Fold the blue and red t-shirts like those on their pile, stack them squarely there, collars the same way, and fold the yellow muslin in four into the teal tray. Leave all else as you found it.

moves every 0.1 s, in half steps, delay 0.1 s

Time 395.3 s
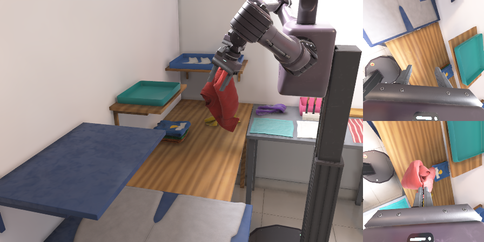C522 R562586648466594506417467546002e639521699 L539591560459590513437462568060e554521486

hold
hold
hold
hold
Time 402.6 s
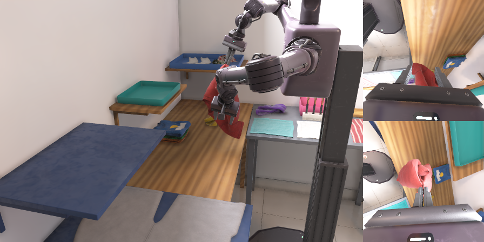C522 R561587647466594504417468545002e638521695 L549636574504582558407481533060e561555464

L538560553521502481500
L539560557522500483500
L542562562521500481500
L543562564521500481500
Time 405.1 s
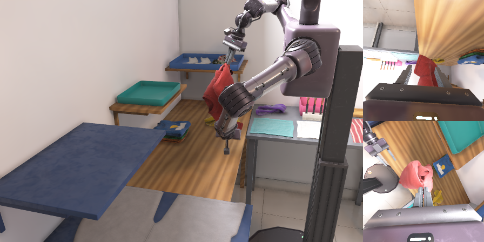C522 R562587648468594507435473571002e637521694 L562668602526553581405500530060e547581488

R504496501492526500500 L489506499
R506496500494526500500e501482489 L489506499
R504498501494526500500 L489506499
R504496501494526502500 L489506499
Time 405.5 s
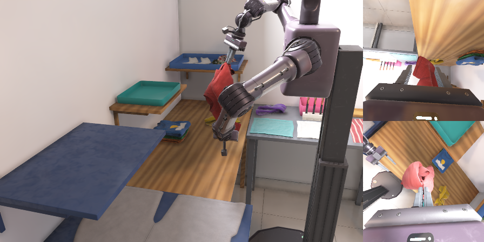C522 R563586648469595508451477584002e638518693 L559670602526553581405500530060e547582489

R504496501492526500500 L490506501
R506496500492526500500 L492506502
R506496500492526500500 L492508502
R504496501494526502500 L492508502
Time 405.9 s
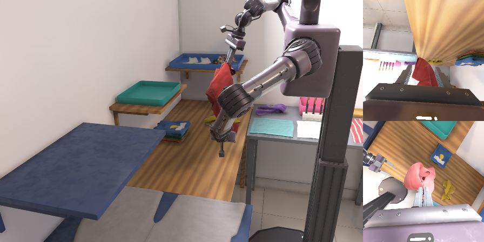C522 R563586649470595509469481593002e638518692 L557672602526553581405500530060e546582490

R504496501494526502500 L492506502
R504496501492526500500 L492506500
R504496501492526500500e499494496 L492508500
R504496501492526500500 L492508502
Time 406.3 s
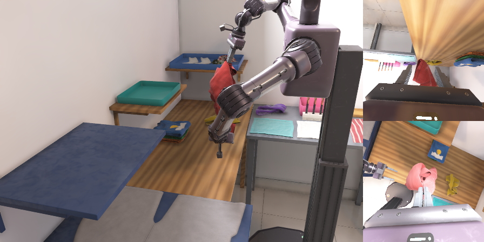C522 R564585649472595509488487598002e637518693 L554673603526553581405500530060e546583491

R506496500492526500500 L492508502
R506496500492526500500 L492508502
R504494501492526502500 L490508501
R502496499494520502500 L494504500
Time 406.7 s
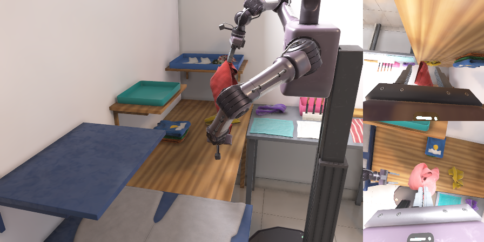C522 R564585650473596509508493599002e638517692 L552675604526553581405500530060e546585493

R504498499 L498502501
R504498499500502500500
hold
hold
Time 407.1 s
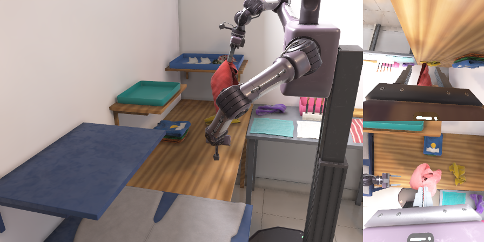C522 R564585650473596509517495599002e638518693 L551676604526553581405500530060e546585494

R504496499498512501500 L497502499
R504496501494522500500 L494506500
R504496501492526500500e505490494 L492508502
R504494501492526502500e512484490 L492508502
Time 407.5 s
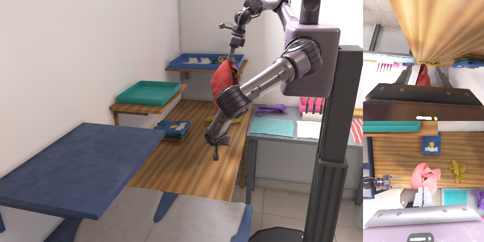C522 R565584650474596509525498597002e638518693 L550677604526553581405500530060e546586495

R504494501494522502500 L492506502
R504496501494520500500 L494506500
R504496499494516500500 L496504499
R504498499496510501500 L498504501
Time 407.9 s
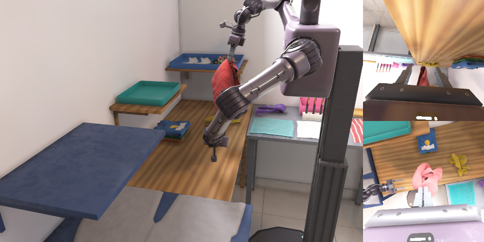C522 R565584651475596508541503591002e639516691 L548679605526553581405500530060e546587496

R504498499
R504498499500502500500
hold
R501498497
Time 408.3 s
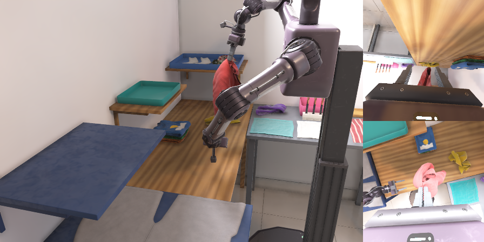C522 R565583651475597508546504589002e640516692 L548680605526553581405500530060e546587497

hold
hold
hold
hold
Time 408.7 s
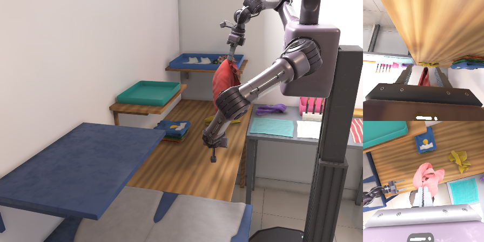C522 R565583651475597508546504589002e639516692 L548680605526553581405500530060e546587497

hold
hold
hold
hold
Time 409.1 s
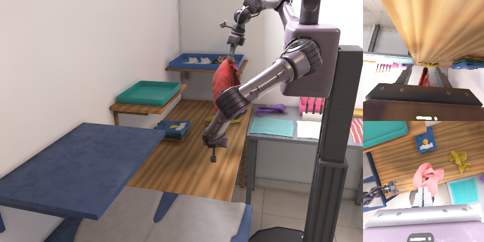C522 R565583651475597508546504589002e639516692 L548680605526553581405500530060e546587497

hold
hold
hold
hold
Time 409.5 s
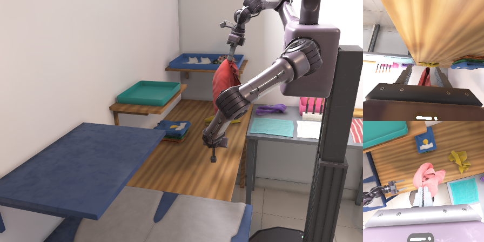C522 R565583651475597508546504589002e639516692 L548680605526553581405500530060e546587497

hold
hold
hold
R503498497
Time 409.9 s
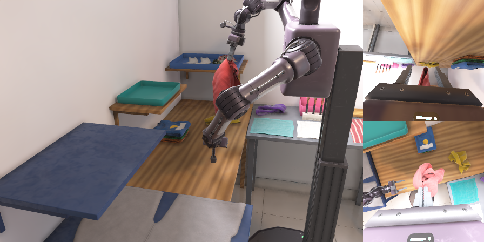C522 R565583651475597508546504589002e639516692 L548680605526553581405500530060e546587497

hold
R503498497
hold
hold
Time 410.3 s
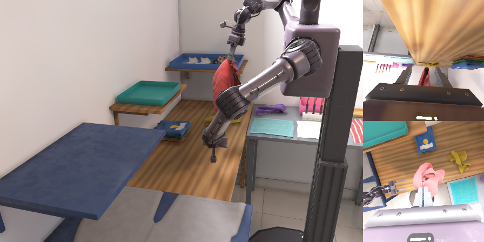C522 R565583650475597508546504589002e639516692 L548680605526553581405500530060e546587497

hold
hold
hold
hold
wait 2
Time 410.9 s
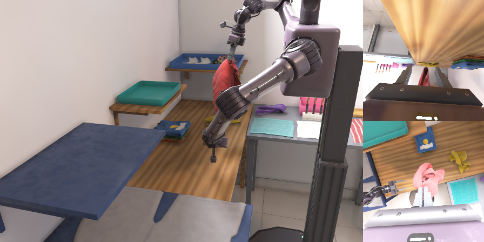C522 R565583650475597508546504589002e639516692 L548680605526553581405500530060e546587497

hold
L502498499500500500496
L502494506
L501490516502500499500
L500486527504500499500e494500521
L500484534504500499500e493500523
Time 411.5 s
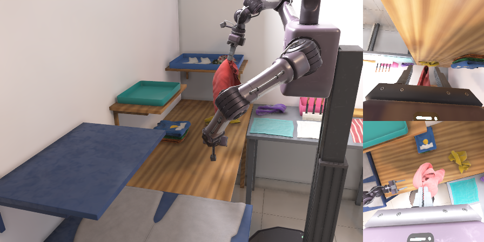C522 R565583650475597508546504589002e639516692 L548678608526552581405500530056e545587498

L503482543504500499500e494506527
L504484547506498498500e497512530
L507488548506498498500
L508492546506500498500
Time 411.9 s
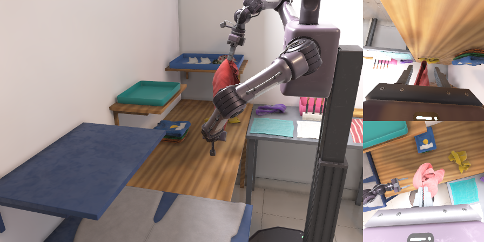C522 R565583651475597508546504589002e639516692 L548675617526549583405500530056e544588503

L514498544
L516504543
L516510545
L516514543
